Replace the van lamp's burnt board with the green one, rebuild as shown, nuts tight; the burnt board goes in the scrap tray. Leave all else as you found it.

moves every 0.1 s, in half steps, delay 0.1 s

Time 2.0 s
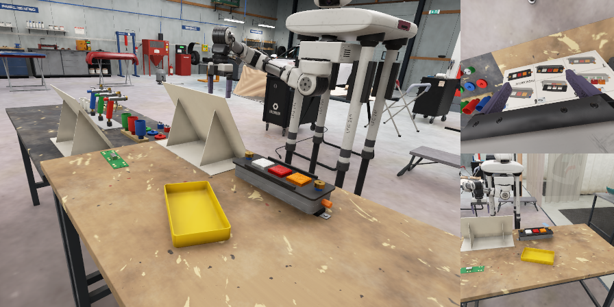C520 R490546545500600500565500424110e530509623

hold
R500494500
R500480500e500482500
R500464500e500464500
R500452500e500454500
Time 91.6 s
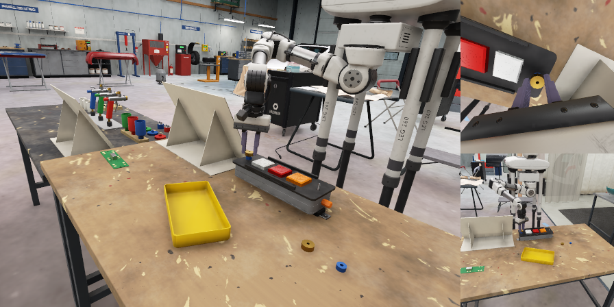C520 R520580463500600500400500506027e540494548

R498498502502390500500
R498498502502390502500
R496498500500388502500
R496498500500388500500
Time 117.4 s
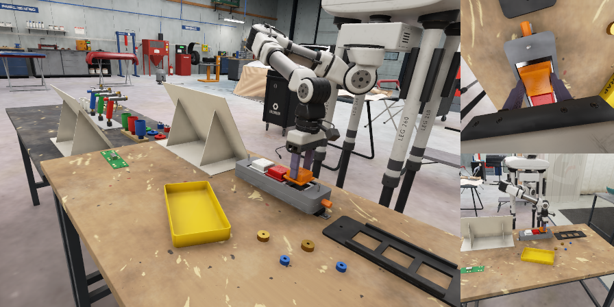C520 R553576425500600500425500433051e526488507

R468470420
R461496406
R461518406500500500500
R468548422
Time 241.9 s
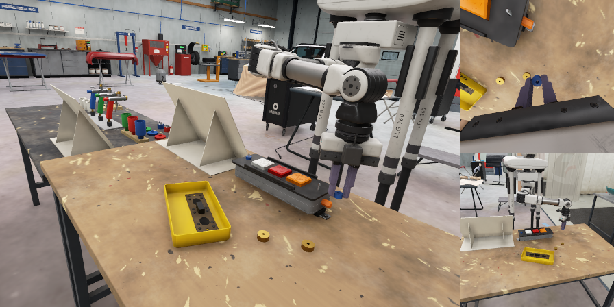C520 R563571389499600499598500482019e523505473

R504506610502478498500
R503514602502480498500
R504524578502486500500
R502536542502492500500
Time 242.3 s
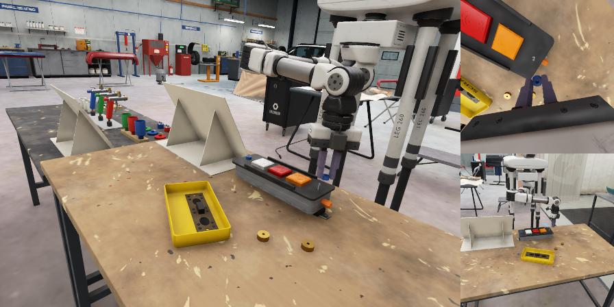C520 R564573411500600499600500496019e519506491

R501532514
R502518502
hold
R500500500
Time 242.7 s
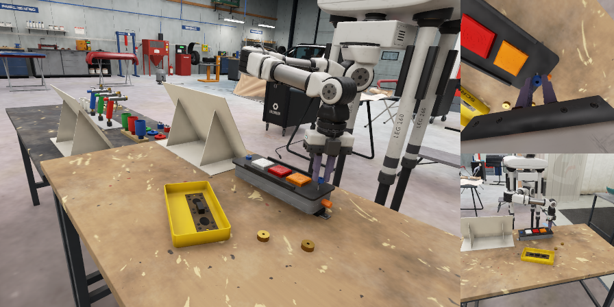C520 R564578414500600500600500498019e519507492

hold
hold
R500504500
R500506500
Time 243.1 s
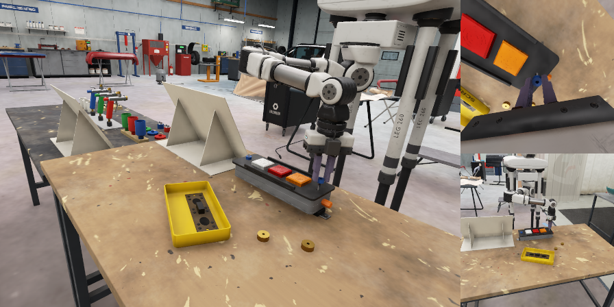C520 R564578414500600500600500498019e519508492

R500506500
R500506500
R500508500
R500512500
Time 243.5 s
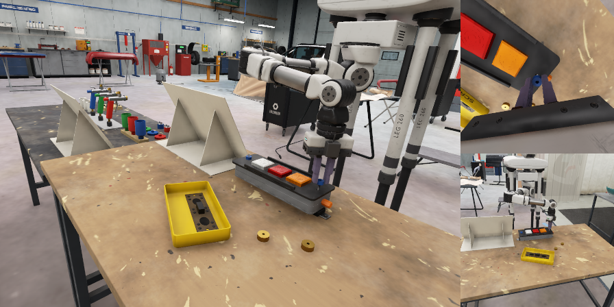C520 R564579414500600500600500498019e519508492

R500512500
R500512500
R500512500
R500512500
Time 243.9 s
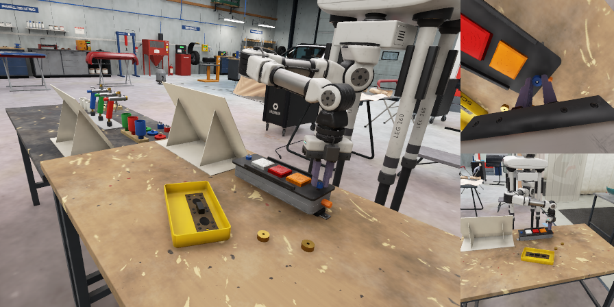C520 R564582414500600500600500498019e519510492

R500512500
R500510500
R500506500
hold
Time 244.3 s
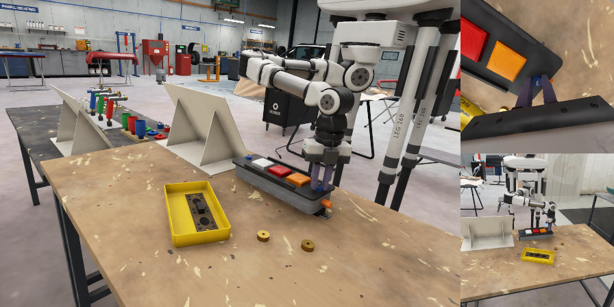C520 R564584414500600500600500498019e519510491

R500504500
hold
hold
hold
hold
R500500500
hold
hold
hold
R500500500500500500514
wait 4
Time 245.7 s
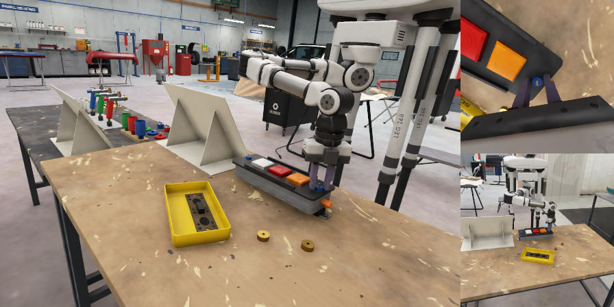C520 R564584414500600500600500498033e519510491

hold
R500496500
R500480500
R498462496500500500509
R493450480500504500500
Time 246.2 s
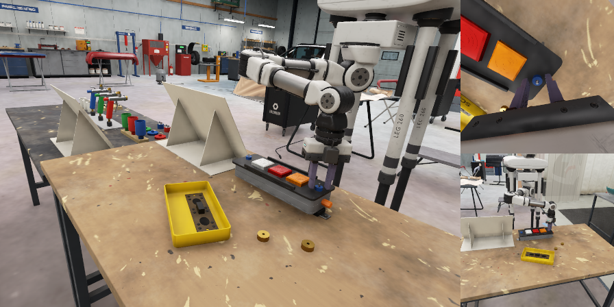C520 R564581414500600500600500498033e519508492

R484448459500512500500
R472468429500522500500
R463490406500530500500
R460500396500534500500
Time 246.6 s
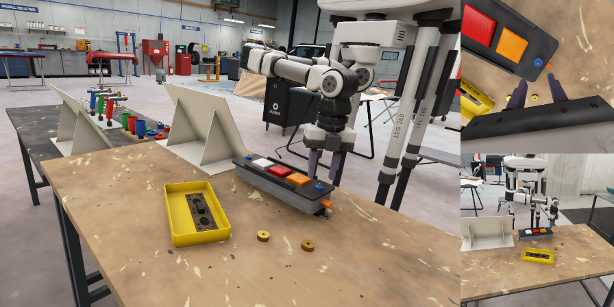C520 R560572403500600500599500487042e520505482

R460504398500534500500
R465514410500534500500
R470528425498532500500
R477556441498520502500
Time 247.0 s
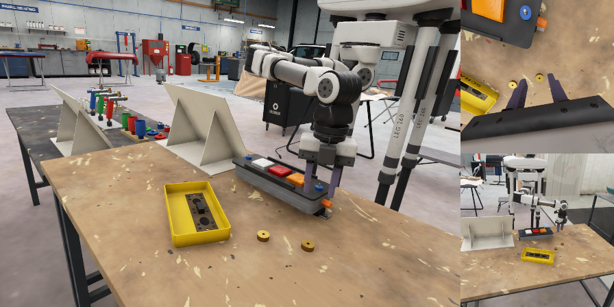C520 R552574383501600501593500463042e524508467

R482574457
R491570476
R496550492
R500526500
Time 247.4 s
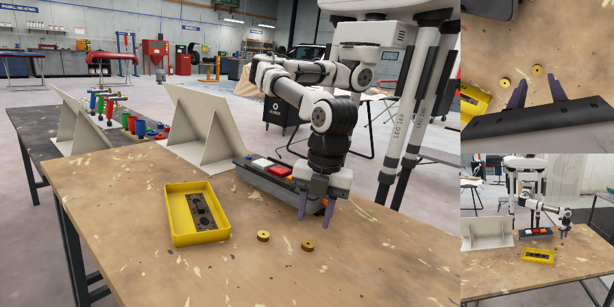C520 R549587375500600500590500457042e527515462

hold
hold
hold
hold
hold
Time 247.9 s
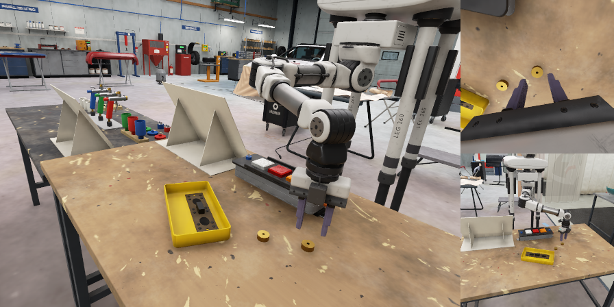C520 R549589375500600500591500458042e526515462

hold
R500514500
R500530500e500524500
R500542500500502498500
R500544502
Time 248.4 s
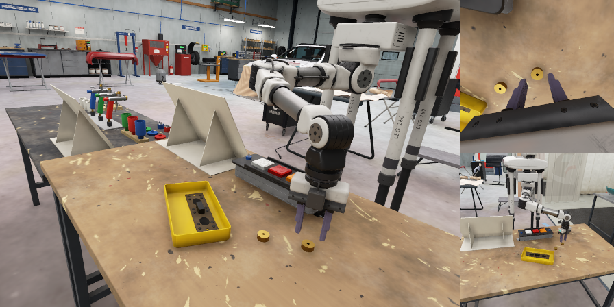C520 R549595375500600500590500457042e527519462

R500534500
R502526500
R502514500
hold
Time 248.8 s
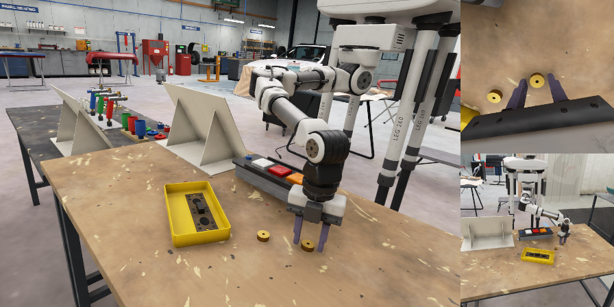C520 R549600375500600500590500457042e527522461

hold
hold
R500500500500500500479
hold
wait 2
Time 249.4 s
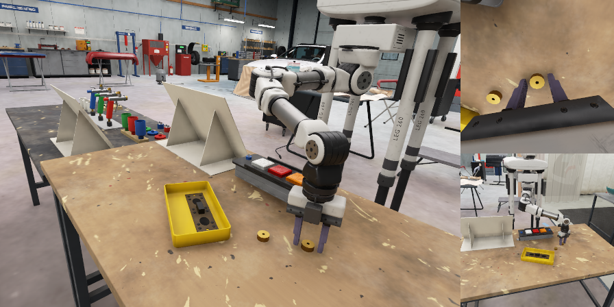C520 R549600376500600500590500457028e527522461

hold
hold
R500490500500500500493
R500472500500500500504
R500446500
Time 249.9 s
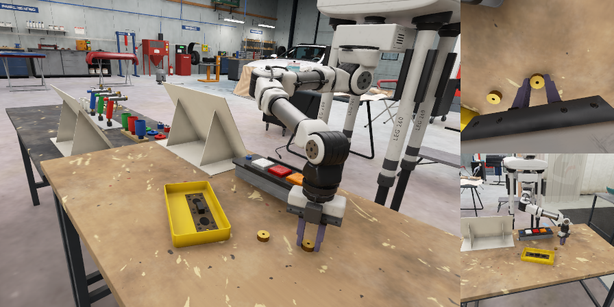C520 R549599376500600500590500457027e527521462

R500422502
R503406512
R509404526
R516418541500494500500
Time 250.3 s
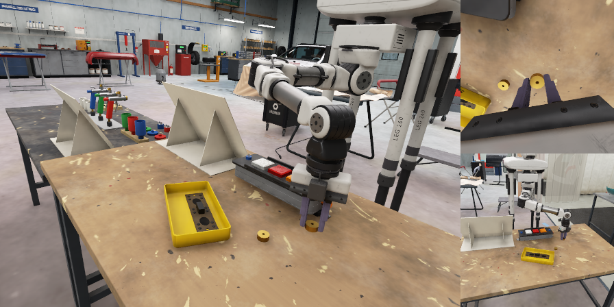C520 R550582377500600499590500457027e525511465

R521444555502482500500
R526468569502472500500
R530484582502468500500
R535492592500468500500
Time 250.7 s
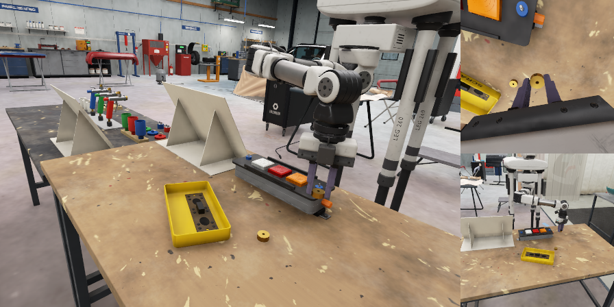C520 R555572390500600500595500470027e522505476

R537498596500468500500
R535506590500470500500
R530516575502476500500
R521526551502484498500
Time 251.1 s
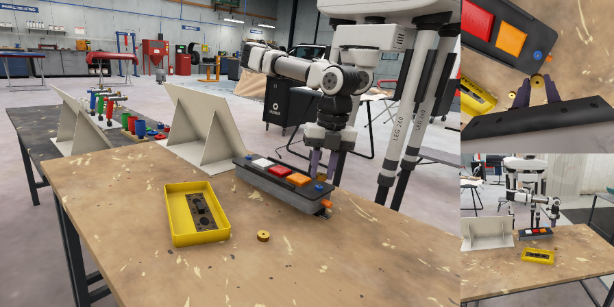C520 R562572409499600499600500492027e520505490

R511534525
R505528510500498500500
R502514502
hold
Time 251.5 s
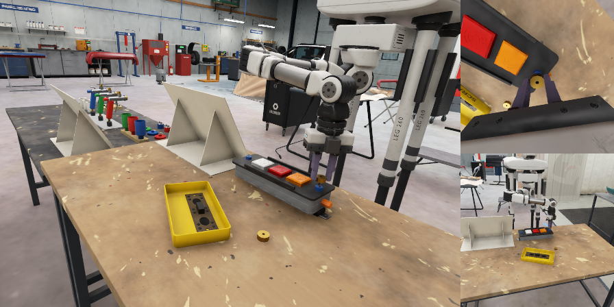C520 R564577414500600500600500497027e519507492

hold
hold
R500502500
R500504500
R500506500
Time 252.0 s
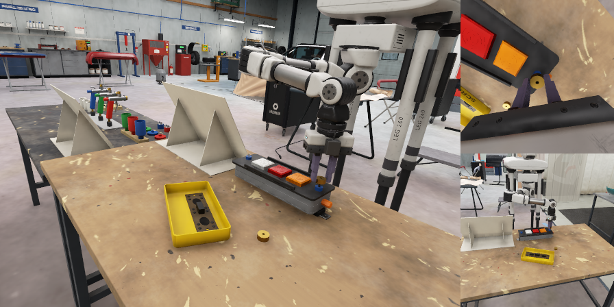C520 R564578414500600500600500497027e519507492

R500506500
R500508500
R500510500
R500510500
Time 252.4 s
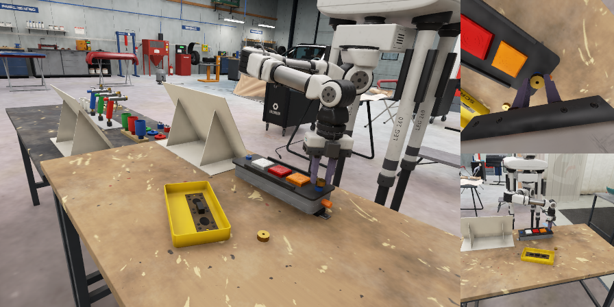C520 R564580414500600500600500497028e519508492

R500506500
hold
hold
R500500500
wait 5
R500502498500548500500
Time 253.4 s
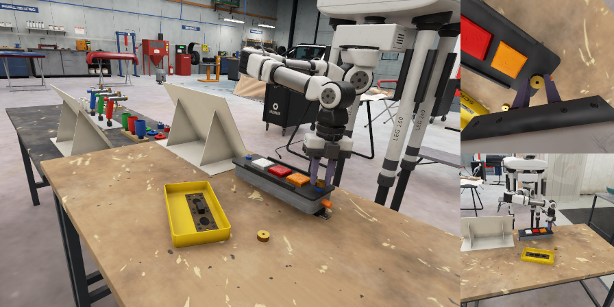C520 R564580414500600500600500497027e519508492

R500502498500596500500
R500502498500616500500
R500502498500618500500
R500502498500620500500
